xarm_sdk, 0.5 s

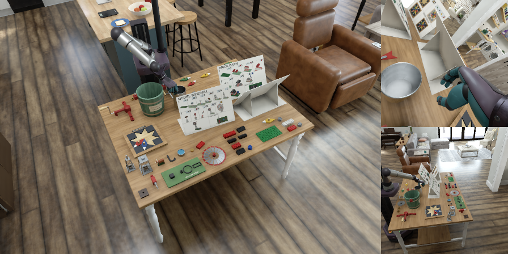R 508 100 232, 0 0 -100, 69 73 -1, 30, tips 15 24 125, 23 69 125, 6 70 126, -10 40 66, -21 39 59. Base. Camera 2126 -193 1556, -67 17 -72, 30 95 -5
arm.set_servo_cartesian([508.2, 99.6, 232.0, -179.7, -0.1, 136.6])
arm.set_gripper_position(267)
arm.move_thumb(14.8, 24.4, 124.7)
arm.move_index(23.4, 69.4, 125.5)
arm.move_middle(6.0, 69.6, 125.6)
arm.move_ring(-9.9, 40.1, 66.0)
arm.move_little(-21.2, 39.3, 59.4)
base.move(0.0, 0.0, 0.0)

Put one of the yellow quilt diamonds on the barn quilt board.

arm.set_servo_cartesian([508.5, 100.2, 231.9, -179.7, -0.1, 136.5])
arm.set_gripper_position(266)
arm.move_thumb(14.7, 24.5, 124.7)
arm.move_index(23.7, 69.7, 125.5)
arm.move_middle(6.0, 69.5, 125.6)
arm.move_ring(-9.9, 40.1, 65.6)
arm.move_little(-20.9, 39.3, 59.4)
base.move(-13.4, -11.7, 4.4)
